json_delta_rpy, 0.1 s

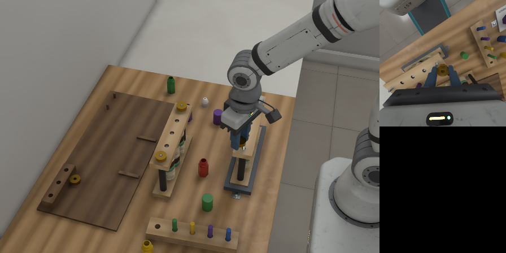R 380 -28 190, 0 1 -100, 42 91 1, 28. Base. Camera 274 777 1082, 19 -66 -72, -96 -27 -1

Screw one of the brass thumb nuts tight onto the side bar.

{"arm": {"position": {"x": -7.5, "y": -1.5, "z": -1.6}, "rotation": {"roll": 0.0, "pitch": -0.1, "yaw": 0.0}, "grip": 0.00}}
